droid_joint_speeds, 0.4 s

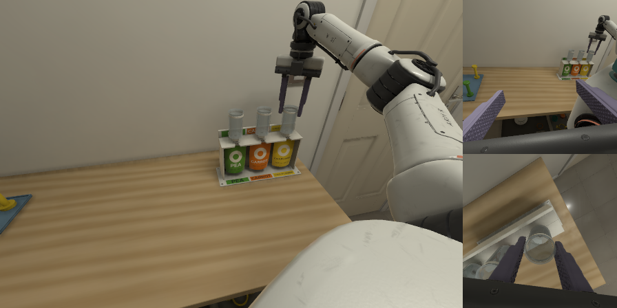R joints 115 68 -93 53 -95 112 53, 436 -617 1115, 0 0 -100, -94 -35 0, 51. L joints 121 128 -36 130 -18 87 12, 149 272 1325, 68 -65 -34, -61 -76 25, 128. Torso joints 384. Base. Head -43 36. Camera 134 -60 1369, 59 -55 -59, -68 -73 0

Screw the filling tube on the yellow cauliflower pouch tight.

[0.05, 0.00, -0.10, 0.00, 0.04, -0.02, 2.02, 0.63, 0.00, 0.00, 0.01, 0.00, 0.00, 0.00, 0.00, 0.00, 0.000, 0.000, 0.000, 0.000, 0.00, 0.00]
